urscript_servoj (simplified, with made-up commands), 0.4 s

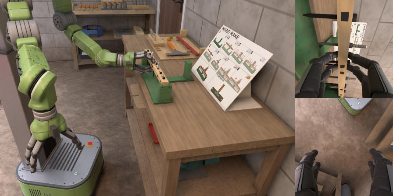R joints 55 -18 61 47 144 110 41, 308 -521 847, 0 0 -100, 67 74 0, 126, tips 18 -74 147, 18 74 147, -18 74 147, -18 -74 147. L joints -28 -15 6 77 -102 -44 -46, 543 112 897, 99 11 -6, 6 5 100, 13, tips 18 13 144, 18 -16 145, -18 -18 146, -18 12 144. Torso joints 805. Base. Camera 638 -1011 1399, -8 84 -54, 99 12 4
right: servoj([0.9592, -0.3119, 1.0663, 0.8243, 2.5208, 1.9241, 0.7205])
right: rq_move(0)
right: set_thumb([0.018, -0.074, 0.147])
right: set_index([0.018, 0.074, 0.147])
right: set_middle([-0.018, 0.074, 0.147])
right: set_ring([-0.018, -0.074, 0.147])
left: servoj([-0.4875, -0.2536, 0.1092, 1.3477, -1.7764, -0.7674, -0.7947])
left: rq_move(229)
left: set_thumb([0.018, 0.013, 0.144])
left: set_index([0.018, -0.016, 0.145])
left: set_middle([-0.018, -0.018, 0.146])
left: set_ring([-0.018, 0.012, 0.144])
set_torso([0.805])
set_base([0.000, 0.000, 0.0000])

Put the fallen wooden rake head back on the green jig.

left: servoj([-0.4840, -0.2499, 0.1046, 1.3431, -1.7894, -0.7664, -0.7798])
left: rq_move(254)
left: set_thumb([0.018, -0.015, 0.127])
left: set_index([0.018, 0.030, 0.112])
left: set_middle([-0.018, 0.029, 0.113])
left: set_ring([-0.018, -0.028, 0.115])
set_base([0.000, 0.000, -0.0002])
